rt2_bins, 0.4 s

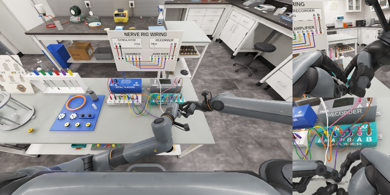R 419 -206 131, -36 72 -60, 84 -3 -54, 11, tips 17 27 107, 26 65 108, 6 43 70, -13 42 61. L 415 -195 154, 20 -60 -77, -96 3 -28, 0, tips 16 -43 122, 25 -61 125, 6 -48 121, -14 -43 57. Base. Head 0 52. Camera 125 0 661, 62 0 -79, 0 -100 0

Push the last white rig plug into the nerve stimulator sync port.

0 130 124 131 128 128 128 218 129 127 128 128 128 129 128 129 130 128 127 131 128 128 128 128 128 128 255 128 128 128 128 128 128 128 128 128 128 128 128 128 128 128 128 128
